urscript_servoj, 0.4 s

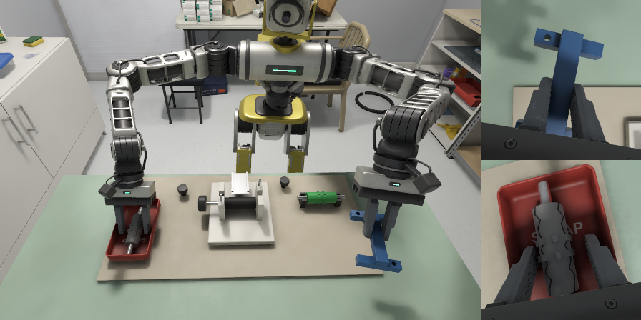R joints 91 66 -98 88 -101 53 23, 566 -393 869, 51 3 -86, 6 -100 0, 52. L joints 101 26 -85 67 -101 78 35, 644 146 1030, 49 -7 -87, -13 -99 0, 21. Torso joints 337. Camera 931 -114 1498, -71 -2 -71, -4 100 2
servoj([1.5800, 1.1578, -1.7183, 1.5411, -1.7667, 0.9296, 0.3984]) # right
rq_move(134) # right
servoj([1.7655, 0.4503, -1.4850, 1.1733, -1.7679, 1.3649, 0.6083]) # left
rq_move(206) # left
set_torso([0.337])

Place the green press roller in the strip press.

servoj([1.5999, 1.1625, -1.7040, 1.5470, -1.7562, 0.9606, 0.3914]) # right
servoj([1.7665, 0.4514, -1.4847, 1.1758, -1.7683, 1.3653, 0.6095]) # left
rq_move(255) # left
